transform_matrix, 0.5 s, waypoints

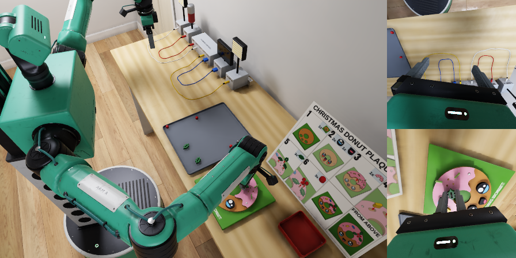R 649 -338 52, 0 0 -100, -76 -65 0, 19. L 421 353 260, 0 0 -100, 0 100 0, 110. Base. Camera 425 -756 925, 9 63 -77, 98 -20 -6
right matrix: 0.649 -0.761 -0.003 0.649 -0.761 -0.649 -0.002 -0.338 -0.001 0.004 -1.000 0.052; gripper: 0.019
left matrix: -1.000 -0.001 -0.002 0.421 -0.001 1.000 -0.001 0.353 0.002 -0.001 -1.000 0.260; gripper: 0.110
base: 0.000 0.000 0.000

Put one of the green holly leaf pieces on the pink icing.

right matrix: 0.649 -0.761 -0.003 0.649 -0.761 -0.649 -0.001 -0.337 -0.001 0.004 -1.000 0.048; gripper: 0.009
left matrix: -1.000 -0.001 -0.001 0.421 -0.001 1.000 -0.001 0.353 0.001 -0.001 -1.000 0.260
